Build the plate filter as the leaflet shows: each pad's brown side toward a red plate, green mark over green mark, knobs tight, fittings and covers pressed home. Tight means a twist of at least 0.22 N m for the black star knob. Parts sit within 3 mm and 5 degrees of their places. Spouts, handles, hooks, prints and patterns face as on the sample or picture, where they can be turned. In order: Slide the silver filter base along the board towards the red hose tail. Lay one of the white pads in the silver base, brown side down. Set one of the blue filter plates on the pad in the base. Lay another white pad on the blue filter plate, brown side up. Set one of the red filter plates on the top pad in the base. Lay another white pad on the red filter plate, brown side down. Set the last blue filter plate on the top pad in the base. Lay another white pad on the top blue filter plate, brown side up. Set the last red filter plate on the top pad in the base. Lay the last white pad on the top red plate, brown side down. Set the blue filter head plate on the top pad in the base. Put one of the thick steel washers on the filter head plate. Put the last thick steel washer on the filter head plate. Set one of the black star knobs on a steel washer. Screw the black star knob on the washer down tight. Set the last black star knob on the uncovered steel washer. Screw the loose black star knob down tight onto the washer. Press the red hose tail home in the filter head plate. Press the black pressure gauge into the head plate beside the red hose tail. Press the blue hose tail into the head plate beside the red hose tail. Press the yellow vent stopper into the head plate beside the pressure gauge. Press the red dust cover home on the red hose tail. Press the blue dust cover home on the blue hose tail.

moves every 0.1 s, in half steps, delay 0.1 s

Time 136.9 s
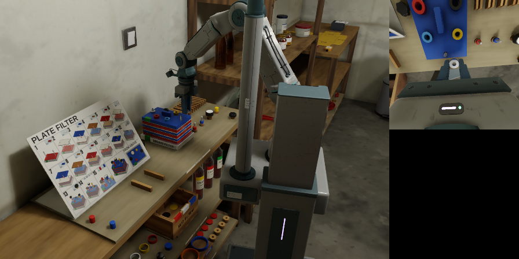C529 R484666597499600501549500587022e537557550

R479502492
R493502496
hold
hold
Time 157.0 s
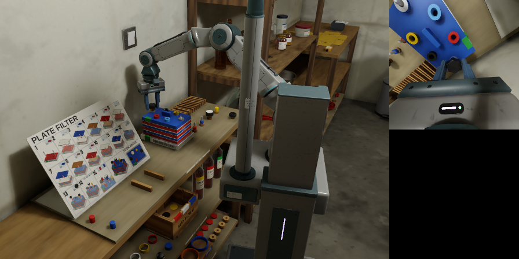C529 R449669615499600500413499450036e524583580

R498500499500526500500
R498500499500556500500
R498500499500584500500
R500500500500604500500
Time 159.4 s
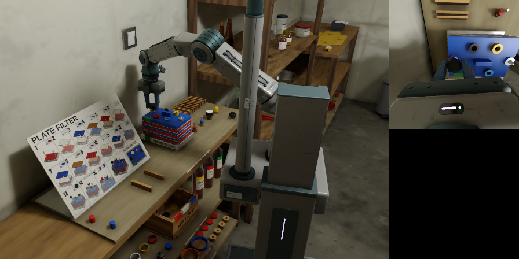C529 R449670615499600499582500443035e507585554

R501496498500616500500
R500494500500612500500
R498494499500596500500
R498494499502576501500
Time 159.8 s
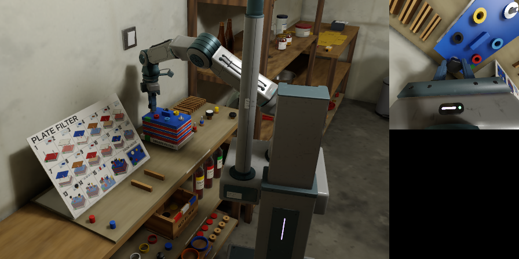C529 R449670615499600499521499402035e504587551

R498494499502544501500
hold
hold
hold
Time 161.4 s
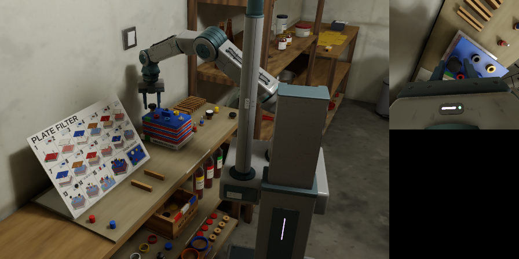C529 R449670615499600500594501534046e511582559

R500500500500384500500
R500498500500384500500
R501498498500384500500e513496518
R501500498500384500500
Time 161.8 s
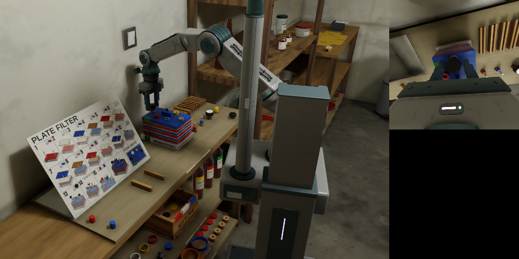C529 R449669615499600500541501591046e515581565

R500502500500386500500
R500500500500386500500
R501500498500384500500
R501500498501384502500
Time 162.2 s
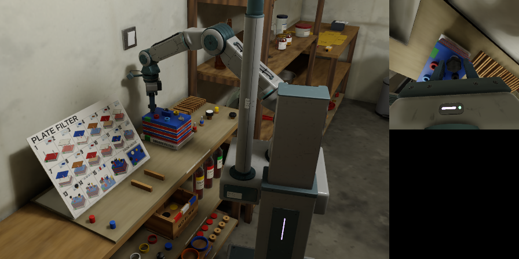C529 R449669615499600499464500593046e518581569

R500500500501384502500
R500498500500386500500e513502520
R501500498500386500500
R501500498500384500500
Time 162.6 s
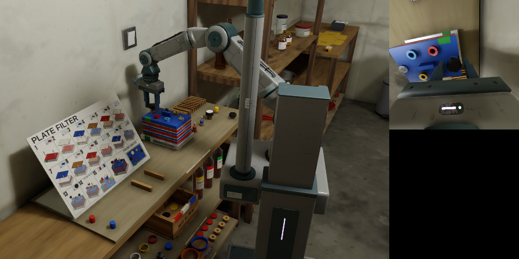C529 R448669615499600500408499540046e521581574

R502500501500384500500
R501500502500388500500
R500500500501404502500
R500498500501424502460
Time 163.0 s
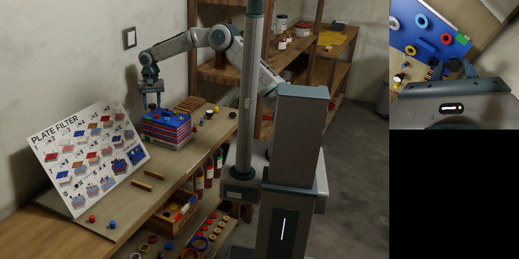C529 R449670615499600500406499467046e524582579

R501498498500456500460e503500503
R500500500500488500490
R500500500500526500490
R498500499500554500490
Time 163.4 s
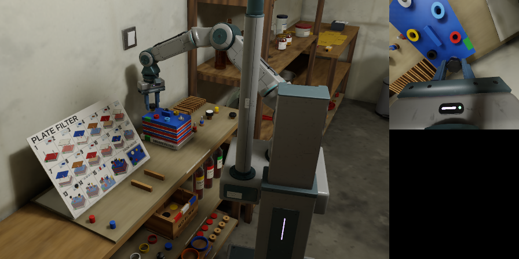C529 R449669615499600500411499455035e524582579

R498500499500584500500
R500498500500604500500
R500498500498614499500
R500498500498614499500
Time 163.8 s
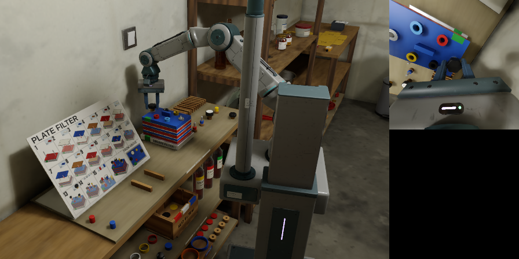C529 R449670615498600500402498518035e522581576

R500498500498614499500
R500498500499616498500e480500469
R502498501499616498500
R502498501499616498500
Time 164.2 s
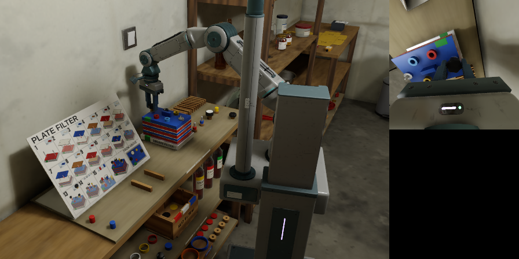C529 R448670615498600500444499583035e519581570

R502498501499616498500
R502498501498616499500
R502498501498616499500
R502498499496616499500
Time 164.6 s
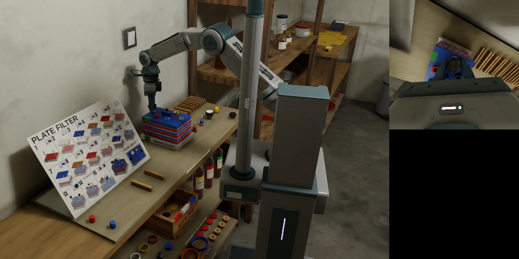C529 R448670615498600501520499598035e515581565

R502498499496616499500
R502496499498616501500e482506476
R502496499498614501500
R502496499498614501500
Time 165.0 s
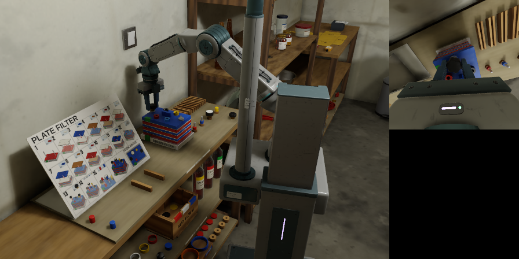C529 R448670615499600501584500555035e512582561

R502496499498616501500
R502496499499616502500
R502496499499616502500
R502496501499616502500e482508474
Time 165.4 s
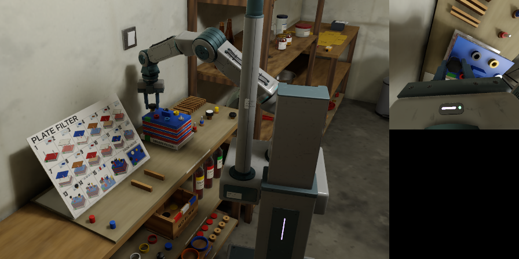C529 R449670615500600500598500479035e509584557

R502496501499616502500
R500494500501614502500
R500494500502614501500
R500494500502612501500
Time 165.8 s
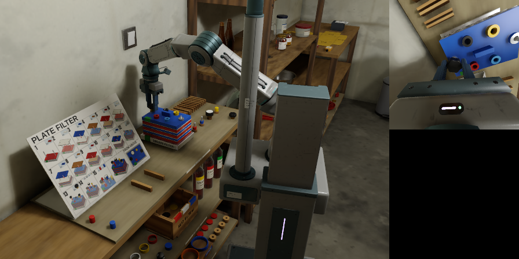C529 R449670615499600499554500416035e505586552

R500494500502598501500
R500494500502576501500
R500494500502544501500
R500494500502518501500
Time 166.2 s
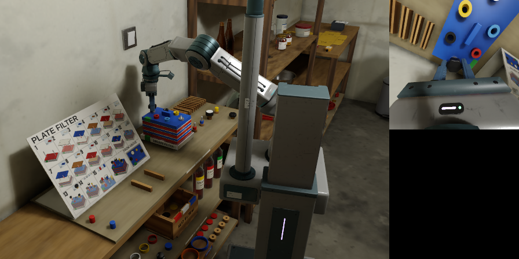C529 R449670615499600499503499400035e503588550

hold
hold
R500494500502474501511
R500494500502444501500e505494504
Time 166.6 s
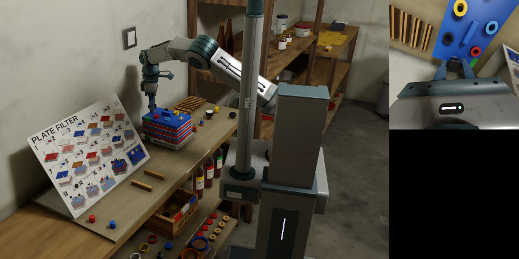C529 R449670615499600499506499400035e504588550

R500494500502412501500
R500494500502394501500
R500494500502384501500
R501500498500382500500
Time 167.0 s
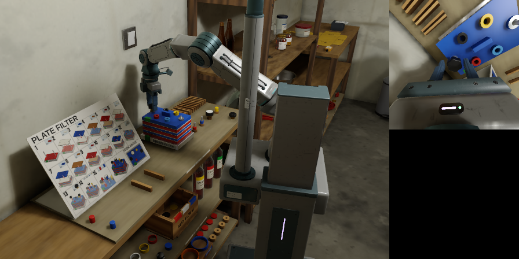C529 R449669615499600500567501426046e506585553

R500504500500382500500
R502502501500382500500e513492518
R504500501500382500500
R502500501500382500500
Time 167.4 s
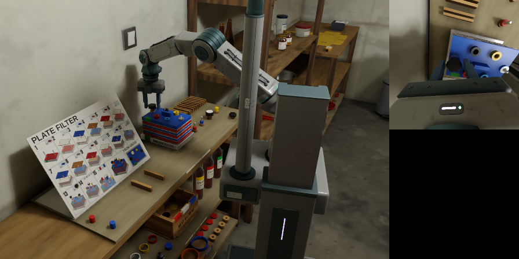C529 R449669615499600500600501498046e509583557

R500500500500382500500
R500500500500382500500
R501500498500382500500
R500500500500382500500
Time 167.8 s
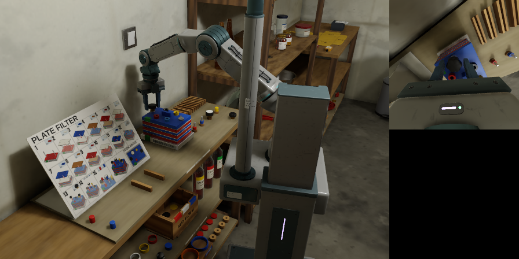C529 R449669615499600500570501571046e513582563

R500500500499382502500e515494519
R500500500499382502500
R501500498500382500500
R502500499502382501500
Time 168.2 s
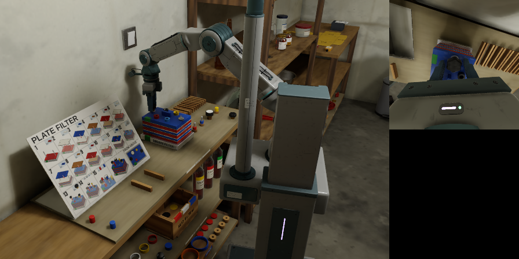C529 R449669615499600499496501600046e516581567

R500500500502382501500
R501500498500382500500
R500500500500382500500
R500500500500382500500
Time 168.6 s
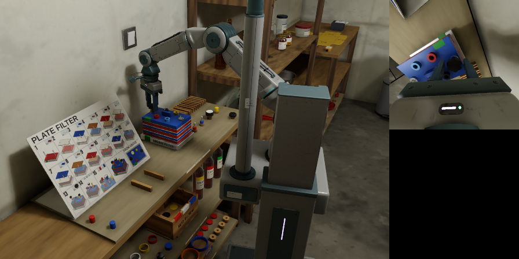C529 R449669615499600500425500566046e520581572

R500500500499382502500e515502519
R501500498499384502500
R501500498502400501500
R501498498502422501460
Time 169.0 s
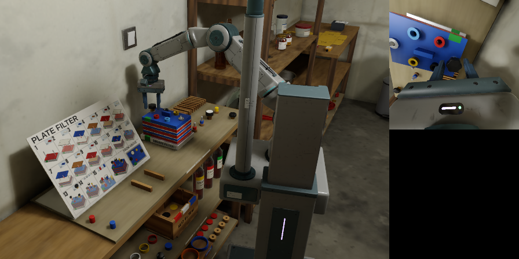C529 R449669615499600500400499495046e522582576

R500500500500456500460
R501500502500488500460
R500500500500526500490
R500500500500556500490
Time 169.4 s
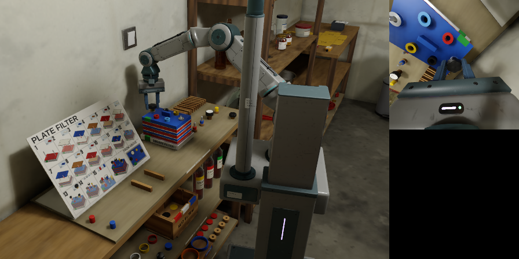C529 R449669615499600500402499481035e523582577

R499500502500586500490
R499500502500606500500
R501500502498616499500
R501500502498618499500
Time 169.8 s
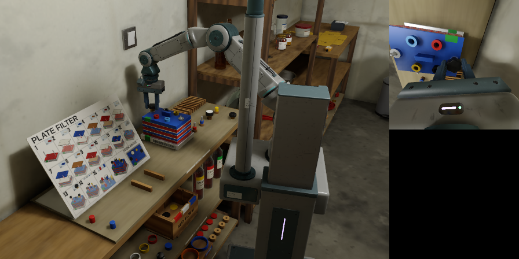C529 R448669615499600500411499546036e521581574

R502500501500618500500e481498472
R502500501500620500500
R504500501498620499500
R504500501498618499500
